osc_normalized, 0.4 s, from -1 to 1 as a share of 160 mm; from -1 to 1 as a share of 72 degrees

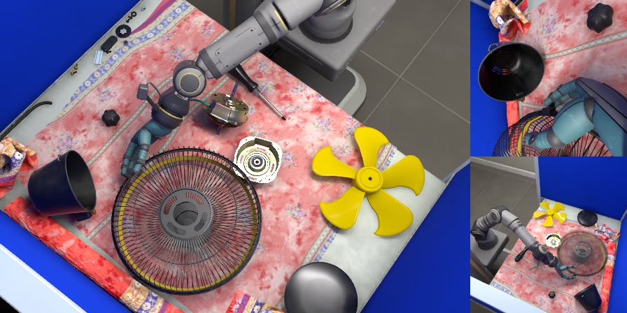R 13 -664 76, 39 -92 -5, -52 -17 -84, 50, tips 14 8 105, 18 68 105, 3 74 105. Camera 365 -810 1065, -20 28 -94, 78 62 2

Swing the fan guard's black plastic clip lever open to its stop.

[-0.020, -0.001, 0.019, -0.006, 0.089, 0.001, 0.12, -0.011, -0.048, 0.003, 0.002, 0.024, 0.000, 0.001, 0.006, 0.004]
